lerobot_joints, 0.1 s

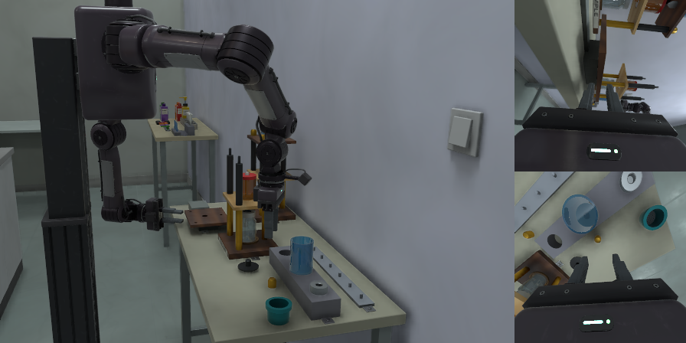R joints 88 49 -123 106 -57 -10 -6, 404 -235 163, 0 -1 -100, -49 -87 0, 45. L joints -19 18 -29 27 69 86 -16, 223 298 38, 87 -49 0, 0 0 100, 22. Torso joints 860. Base. Camera 56 -1367 602, 26 94 -23, 97 -26 1
{"right_j1.pos": 88.2, "right_j2.pos": 48.8, "right_j3.pos": -123.1, "right_j4.pos": 105.9, "right_j5.pos": -57.0, "right_j6.pos": -10.4, "right_j7.pos": -6.1, "right_grip.pos": 41, "left_j1.pos": -18.6, "left_j2.pos": 18.2, "left_j3.pos": -29.2, "left_j4.pos": 26.5, "left_j5.pos": 68.7, "left_j6.pos": 85.6, "left_j7.pos": -15.6, "left_grip.pos": 20, "t1.pos": 860.2, "forward.pos": 0.0, "left.pos": 0.0, "turn_left.pos": 0.0}

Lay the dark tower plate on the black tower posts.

{"right_j1.pos": 88.2, "right_j2.pos": 48.8, "right_j3.pos": -123.1, "right_j4.pos": 105.9, "right_j5.pos": -57.0, "right_j6.pos": -10.4, "right_j7.pos": -6.1, "right_grip.pos": 41, "left_j1.pos": -17.4, "left_j2.pos": 18.1, "left_j3.pos": -31.4, "left_j4.pos": 26.2, "left_j5.pos": 70.1, "left_j6.pos": 83.6, "left_j7.pos": -14.6, "left_grip.pos": 20, "t1.pos": 860.2, "forward.pos": -0.1, "left.pos": -0.1, "turn_left.pos": 0.0}
